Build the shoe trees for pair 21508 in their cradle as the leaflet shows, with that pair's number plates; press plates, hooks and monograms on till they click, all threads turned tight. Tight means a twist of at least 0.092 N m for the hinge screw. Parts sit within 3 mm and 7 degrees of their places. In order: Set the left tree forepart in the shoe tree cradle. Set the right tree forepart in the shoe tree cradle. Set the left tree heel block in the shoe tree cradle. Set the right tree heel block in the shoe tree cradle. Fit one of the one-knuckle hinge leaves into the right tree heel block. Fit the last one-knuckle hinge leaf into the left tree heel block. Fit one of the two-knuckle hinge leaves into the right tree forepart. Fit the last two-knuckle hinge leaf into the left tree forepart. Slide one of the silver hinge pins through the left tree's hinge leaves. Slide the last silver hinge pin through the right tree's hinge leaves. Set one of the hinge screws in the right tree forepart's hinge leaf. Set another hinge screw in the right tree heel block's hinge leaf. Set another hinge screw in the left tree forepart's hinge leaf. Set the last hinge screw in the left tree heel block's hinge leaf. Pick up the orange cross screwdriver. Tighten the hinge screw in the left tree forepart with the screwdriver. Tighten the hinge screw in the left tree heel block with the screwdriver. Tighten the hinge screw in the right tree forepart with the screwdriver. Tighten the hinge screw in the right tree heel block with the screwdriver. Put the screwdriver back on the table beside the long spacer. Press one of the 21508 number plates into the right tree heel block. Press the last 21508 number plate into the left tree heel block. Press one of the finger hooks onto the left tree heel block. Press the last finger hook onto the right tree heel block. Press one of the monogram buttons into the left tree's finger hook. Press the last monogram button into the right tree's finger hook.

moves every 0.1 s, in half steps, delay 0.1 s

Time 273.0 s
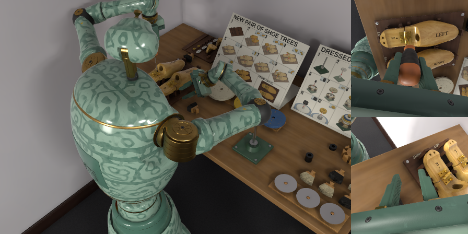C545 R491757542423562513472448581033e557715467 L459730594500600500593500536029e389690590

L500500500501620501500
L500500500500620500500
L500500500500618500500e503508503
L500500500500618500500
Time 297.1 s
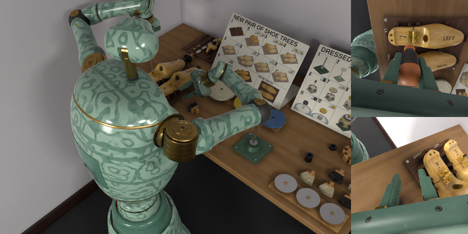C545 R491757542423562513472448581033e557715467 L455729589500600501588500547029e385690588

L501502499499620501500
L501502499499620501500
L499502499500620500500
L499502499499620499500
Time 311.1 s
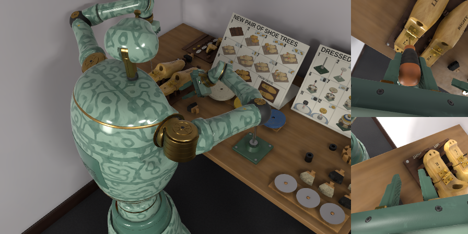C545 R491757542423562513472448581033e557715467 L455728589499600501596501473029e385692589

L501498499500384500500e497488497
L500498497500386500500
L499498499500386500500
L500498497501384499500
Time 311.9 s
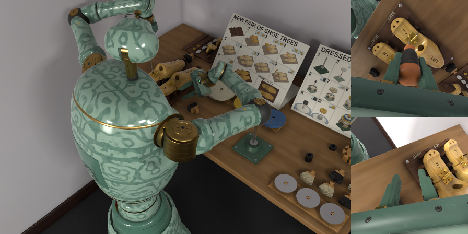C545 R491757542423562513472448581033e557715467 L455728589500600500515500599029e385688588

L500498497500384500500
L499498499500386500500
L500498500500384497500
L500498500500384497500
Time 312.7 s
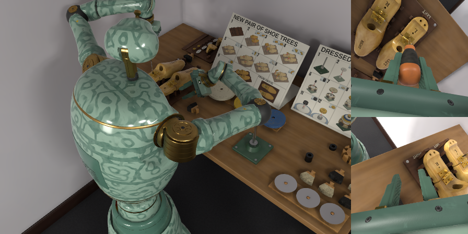C545 R491757542423562513472448581033e557715467 L455730589499600500403499525029e384684587

hold
hold
hold
L499500499500548500500
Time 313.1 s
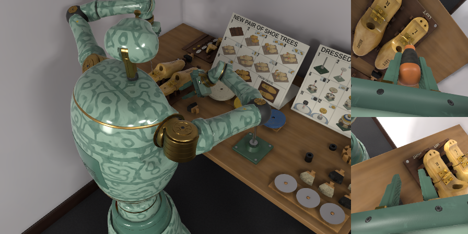C545 R491757542423562513472448581033e557715467 L455730589499600500403499525029e384684587

L499500499500596500500
L499500499500618500500
L499500499500620500500
L500500497500620500500
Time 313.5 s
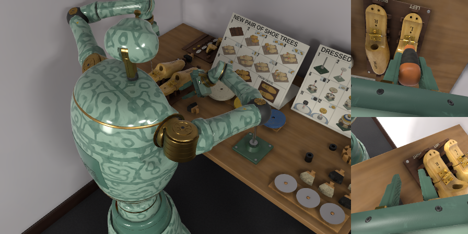C545 R491757542423562513472448581033e557715467 L455730589500600500439500579029e384686587

L500500497501616501500
L499502499501592501500
L500502500500568500500
L500502500499556501500
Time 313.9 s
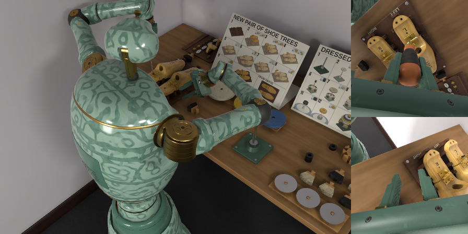C545 R491757542423562513472448581033e557715467 L455730589500600501509499600029e384689588

L500502500499552501500
L499502499500552500500
L499502499500552500500
L499502499500552500500
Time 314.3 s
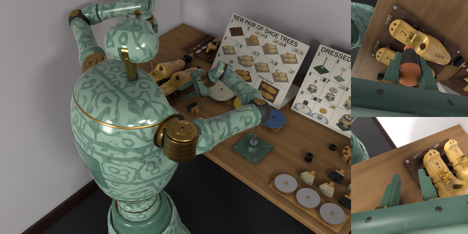C545 R491757542423562513472448581033e557715467 L455730589500600501546499589029e385690588

L500502500499552501500
L499502499500552500500
L499502499500552500500
L499502499500552500500
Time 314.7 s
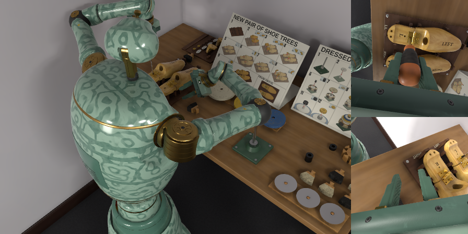C545 R491757542423562513472448581033e557715467 L455730589500600501576500565029e385691589

L500502500499552501500e500500500
L500502500499552501500
L499502499500552500500
L499502499500554500500
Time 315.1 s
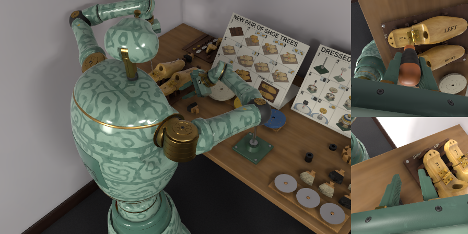C545 R491757542423562513472448581033e557715467 L455730589499600501595500531029e385691589

L499502499499552501500
L500502500499538501500
L500498500500490500500
hold
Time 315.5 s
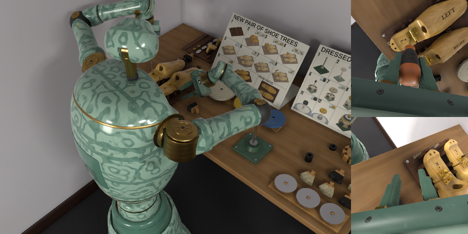C545 R491757542423562513472448581033e557715467 L455730589499600501600501503029e385692589

hold
hold
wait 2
L499496499
L499494499
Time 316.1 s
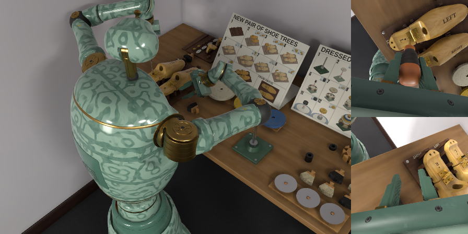C545 R491757542423562513472448581033e557715467 L455730589499600501599500512029e385692589

L499492499
L500492500
L500494500
hold
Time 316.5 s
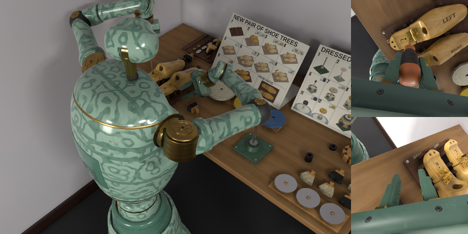C545 R491757542423562513472448581033e557715467 L455729589499600501599500512029e385691589

hold
L500490497
L500484497500498500500
L504488496500482500500
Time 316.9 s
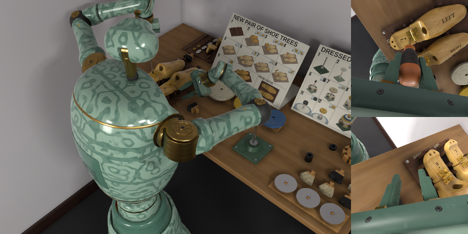C545 R491757542423562513472448581033e557715467 L455728589500600501599500512029e386691589

L510494493500462500500
L517496489500442500500
L520498487500430500500
L523498487500422500500
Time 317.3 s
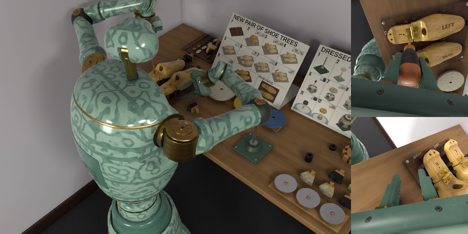C545 R491757542423562513472448581033e557715467 L458727587499600501590501543029e388689589

L523496487499418499500
L523496487499416499500
L523498484499416499500
L523498484500416500500
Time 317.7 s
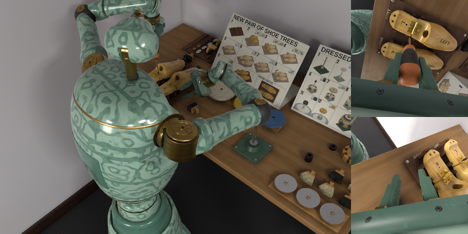C545 R491757542423562513472448581033e557715467 L463726585499600500550500587029e392685590

L525498486500416500500
L525496486500416500500e521466497
L523496487500418500500
L523496487500416497500
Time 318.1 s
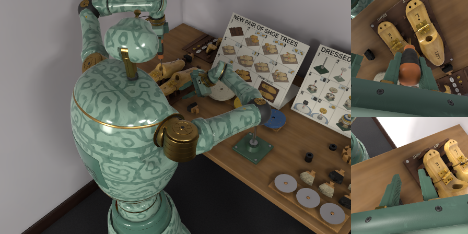C545 R491757542423562513472448581033e557715467 L468726582499600500491500600029e397680590

L523498487500416497500
L525498486500416500500
L523496484500418500500
L523496484500416500500
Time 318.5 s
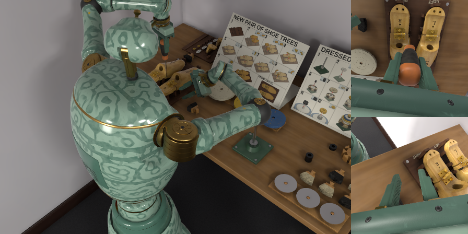C545 R491757542423562513472448581033e557715467 L473726579499600500435500576029e402674589

L522498485499418499500
L522498488499420499500
L522496488501426499500
L517496489501438499500e520488495
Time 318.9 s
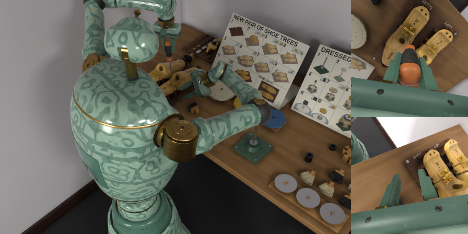C545 R491757542423562513472448581033e557715467 L478726577500600499403500526029e406667587

L512498492500456500500e513498499
L504500496499476499500
hold
hold
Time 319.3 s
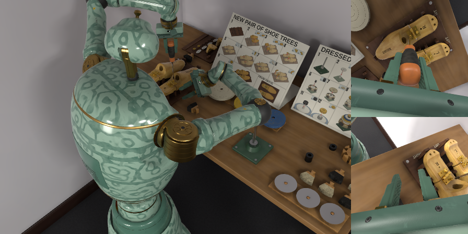C545 R491757542423562513472448581033e557715467 L480726576500600500400500498029e409665586

hold
L497506497501500501500
L497512497500500503500
L497514497
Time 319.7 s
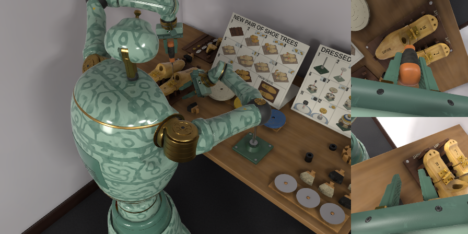C545 R491757542423562513472448581033e557715467 L480727575500600500400500498029e409666586

L499512499500508500500
L499508499500548500500
L499506499500592500500
L499506499500616500500
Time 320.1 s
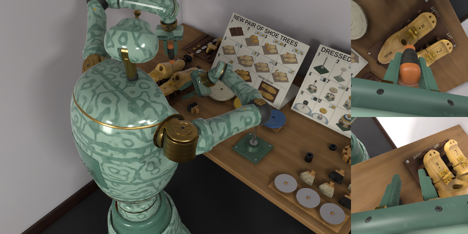C545 R491757542423562513472448581033e557715467 L480728575499600500402499521029e410667587

L499506499499620501500
L500506500499620501500
L500506500499620501500
L499504499499620499500
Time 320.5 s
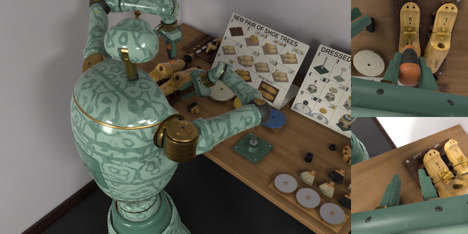C545 R491757542423562513472448581033e557715467 L480728575499600500453499588029e410674590

L499504499499620499500
L499504499499620499500
L499504499499622501500
L499504499500620500500
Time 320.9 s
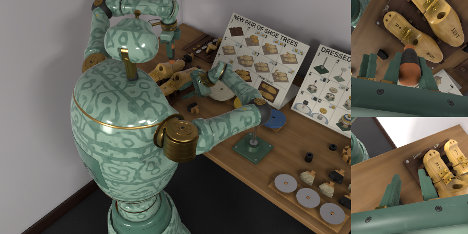C545 R491757542423562513472448581033e557715467 L480728575499600500537500593029e411681593

L499504499499620499500
L499504499497620500500
L499504499499622501500
L499504499499620501500
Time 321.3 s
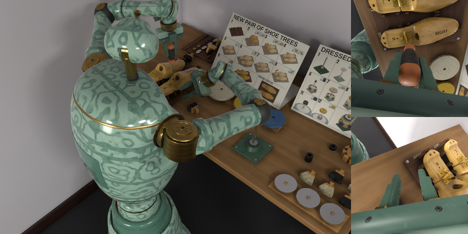C545 R491757542423562513472448581033e557715467 L480728575499600500595501531029e412687594

L499504499497620500500
L499504499497620500500
L499504499497620500500
L499504499499622499500e504522502
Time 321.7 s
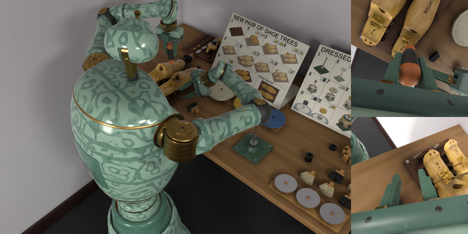C545 R491757542423562513472448581033e557715467 L480728575499600500585501448029e414693595

L499504499499622499500e500508500
L499504499499620501500e503504500
L500504497499612501500e506506500
L500504497499572501500
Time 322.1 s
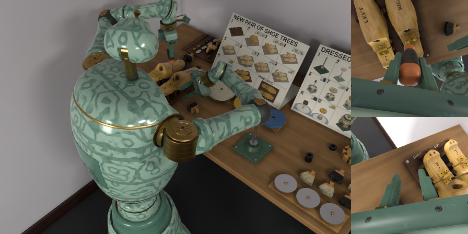C545 R491757542423562513472448581033e557715467 L480728575499600501515501401029e414695595

L499504499497528500500
hold
hold
L500496497499486501500
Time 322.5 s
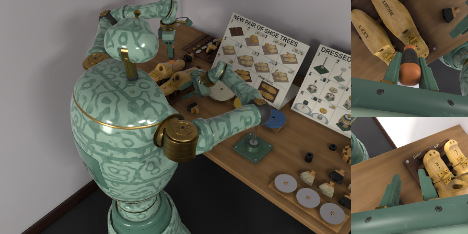C545 R491757542423562513472448581033e557715467 L480728575500600500493500400029e415696595

L499488496499464501500
L497488497500430500500
L499492499500402500500
L499496499500388500500
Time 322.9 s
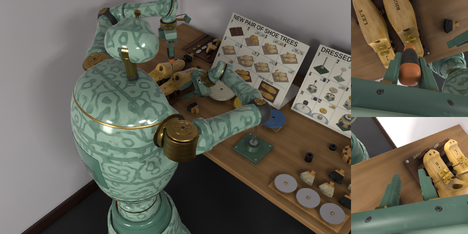C545 R491757542423562513472448581033e557715467 L480727575499600500530500404029e414693595

L500498500500386500500
L499498499501384501500
L499498499501384501500
L500498500500386500500
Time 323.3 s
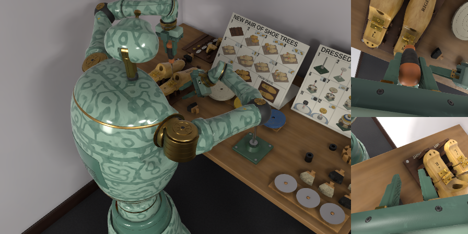C545 R491757542423562513472448581033e557715467 L480727575499600500591501458029e412686594

L500498500500386500500
L499498499500384500500
L500498497501386501500
L500498497501384501500
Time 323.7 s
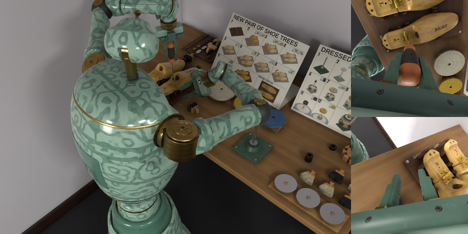C545 R491757542423562513472448581033e557715467 L480727575499600500591501540029e411681593

L500498500500386500500
L500498500500386500500
L500498500500384500500
L499498499500386500500e496462484
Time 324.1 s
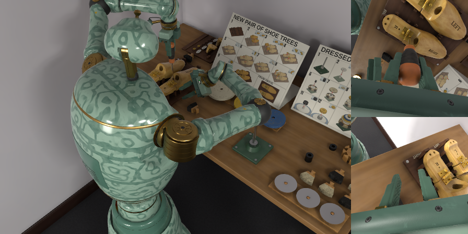C545 R491757542423562513472448581033e557715467 L480727575499600500531501595029e410675591

L499498499501386499500
L499496499503386500500
L500498500500384500500e501478489
L500498500500384500500e502492496
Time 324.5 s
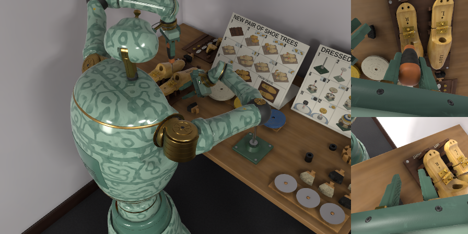C545 R491757542423562513472448581033e557715467 L480727575499600500449499586029e410667587

L500500500500386500500e499496499
L499498499500386500500e500498500
L499500499500392500500e500500500
L499506499500432500500
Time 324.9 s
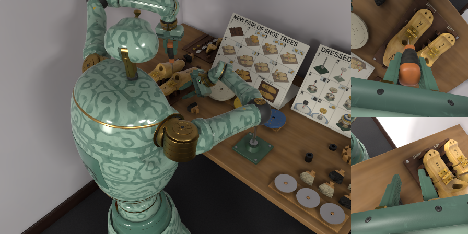C545 R491757542423562513472448581033e557715467 L480727575499600500402499519029e410665587

L500512500501474499500e500512506
L500510500e498514507
L497504500500500500500e501510504
hold
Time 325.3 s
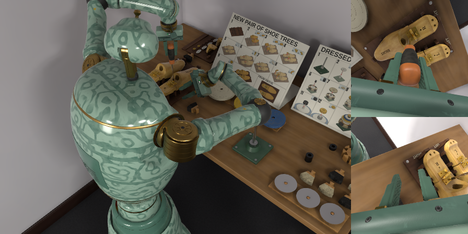C545 R491757542423562513472448581033e557715467 L480729575499600500400499499029e410667587

hold
L499502499500550500500
L499504499500598500500
L499504499499618501500
